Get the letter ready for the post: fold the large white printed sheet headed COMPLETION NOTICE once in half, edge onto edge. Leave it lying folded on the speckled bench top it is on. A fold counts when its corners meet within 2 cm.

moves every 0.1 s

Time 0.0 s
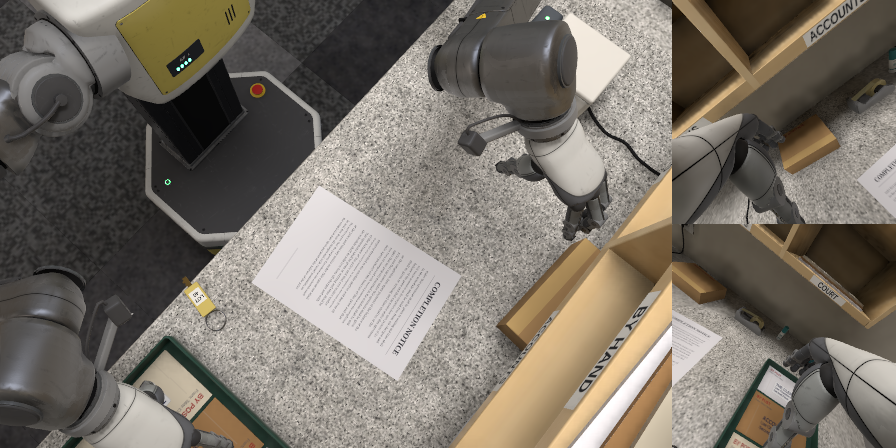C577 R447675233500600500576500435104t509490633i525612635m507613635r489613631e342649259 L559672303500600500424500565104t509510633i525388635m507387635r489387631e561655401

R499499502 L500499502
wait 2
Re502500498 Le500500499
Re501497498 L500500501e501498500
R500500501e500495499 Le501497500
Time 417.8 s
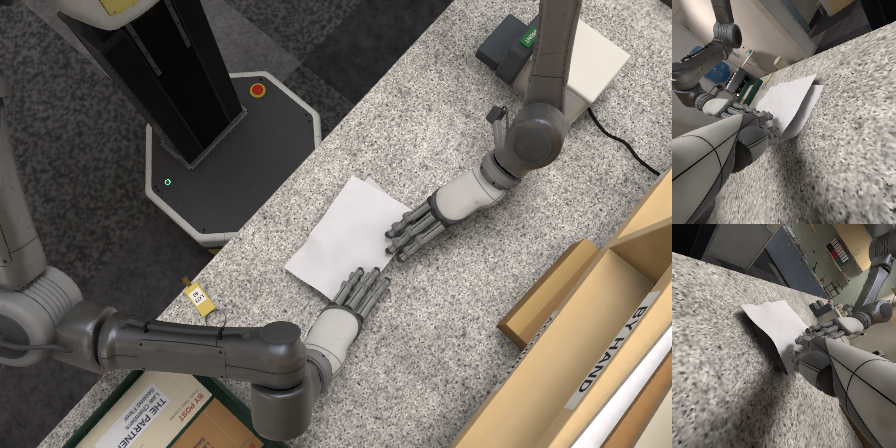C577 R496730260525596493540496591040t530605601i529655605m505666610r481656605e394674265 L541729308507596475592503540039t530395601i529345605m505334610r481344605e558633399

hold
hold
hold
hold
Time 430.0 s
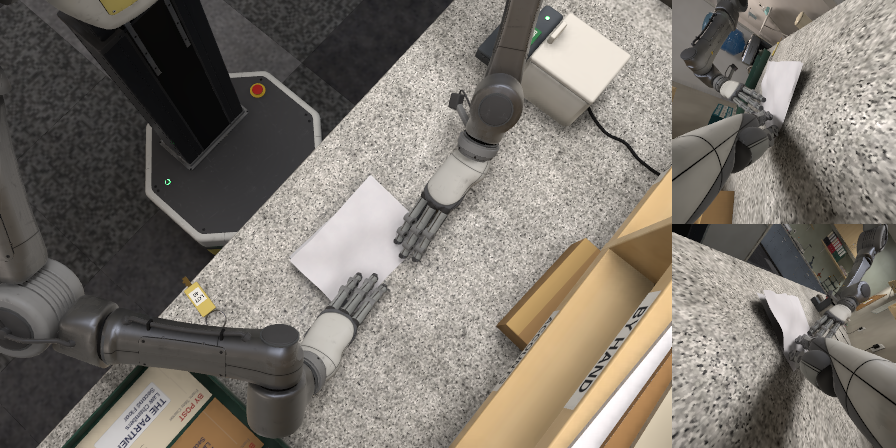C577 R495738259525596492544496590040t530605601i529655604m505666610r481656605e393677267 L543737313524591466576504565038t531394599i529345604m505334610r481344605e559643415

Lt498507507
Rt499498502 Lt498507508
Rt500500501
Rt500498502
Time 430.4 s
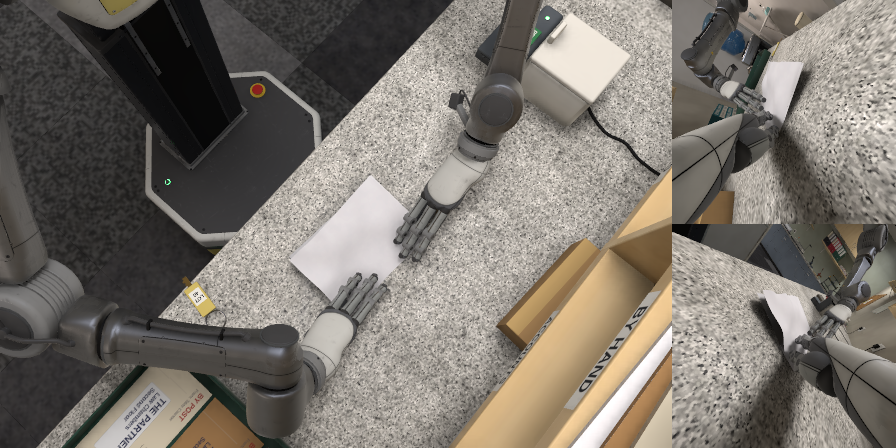C577 R495738259525596492544496590040t530605601i529655604m505666610r481656605e393677267 L543737313524591466576504565038t531394600i529345604m505334610r481344605e559643415

Rt500499501i500499501
Rt500498502 Lt498507508
hold
Lt498508508
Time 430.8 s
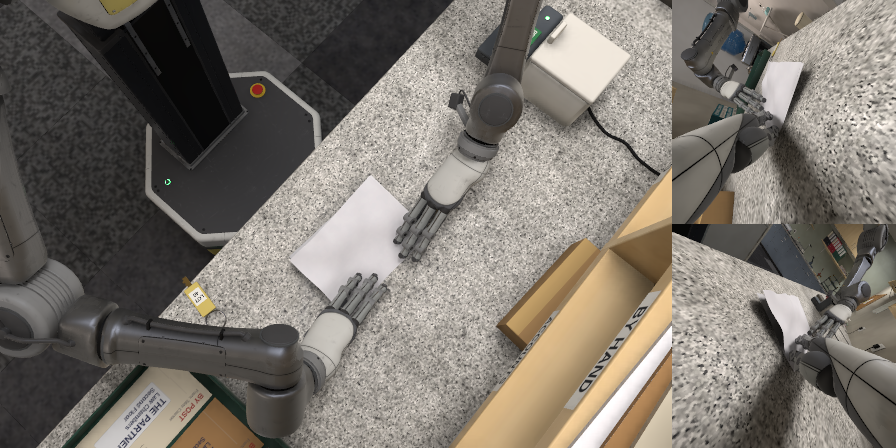C577 R495738259525596492544496590040t530605601i529655605m505666610r481656605e393677267 L542737313524591466576504565038t531394600i529345604m505334610r481344605e559643415

Lt498508509
Rt500499501
Lt498508509
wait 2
R500496501t500499500 Lt498506507
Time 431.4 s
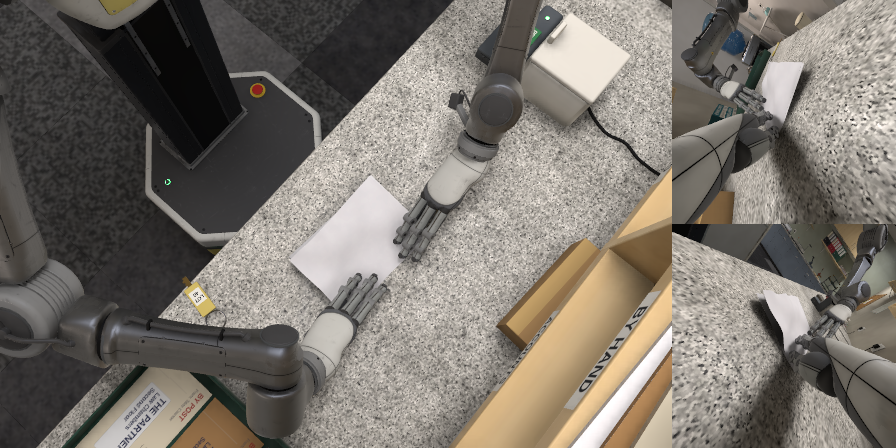C577 R495738259525596492544496590040t530604601i529655605m505666610r481656605e393677267 L542737313524591466576504565039t531395600i529345604m505334610r481344605e559643415

R500493501t500500501 Lt498508509
R500492500
R500492500t500501500 Lt498507508
R500493501i500500499
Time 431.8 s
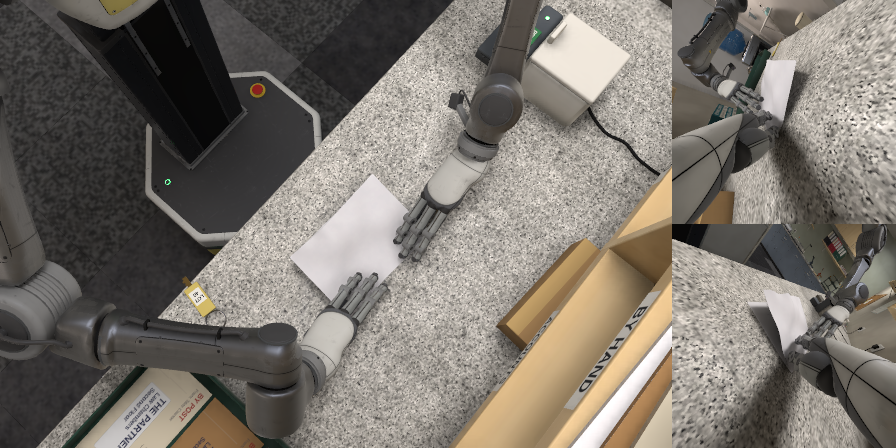C577 R495735259525596492544496590040t530604602i529654605m505666610r481656605e393676266 L542737313524591466576504565039t531395600i529345604m505334610r481344605e559643415

R500494502500501499500 Lt498506507
R503495506498503497500
R507495511497505495500i500501500
R510497515496505494500i500500501
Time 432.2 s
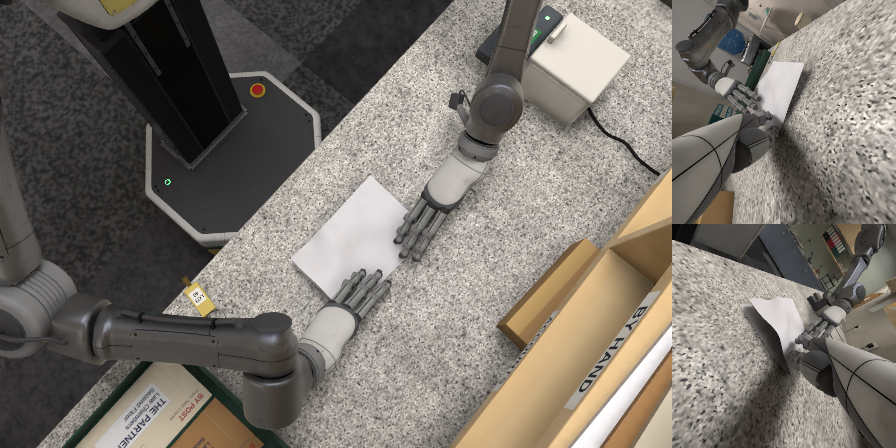C577 R497733261528595489548497588040t530605601i529655604m505666610r481656605e390677267 L543737313524591466576504565039t531395600i529345604m505334610r481344605e559643415

R510498515496505494500i500500501
R507500511497504495500
R502502506498503497500 Lt498506507
R500505502
